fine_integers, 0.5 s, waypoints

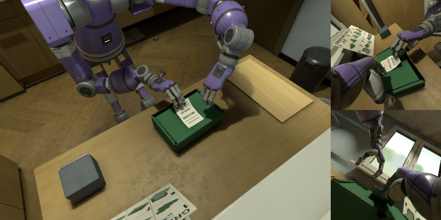R 520 85 106, 83 10 -55, 55 6 83, 0, tips 16 43 124, 21 53 125, 4 54 125, -12 47 121. L 583 192 141, -2 13 -99, -17 98 13, 67, tips 15 -6 124, 21 -88 125, 4 -88 126, -12 -88 122. Base. Camera 927 -207 722, -54 28 -79, 57 82 -9
52004,8473,10553,15498,17318,9316,0,1576,4288,12434,2138,5323,12533,384,5369,12486,-1208,4701,12099,58279,19163,14109,2750,-31131,-1987,6735,1500,-562,12425,2106,-8773,12533,364,-8820,12559,-1224,-8839,12154,0,0,0

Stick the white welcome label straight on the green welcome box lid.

51923,8470,10322,15513,17334,9298,0,1844,5706,11914,2018,4186,12053,478,4864,12218,-1207,4692,12098,58287,19169,14093,2751,-31129,-1988,6692,1471,-575,12375,2149,-8728,12503,372,-8758,12478,-1230,-8906,12155,1,-24,1
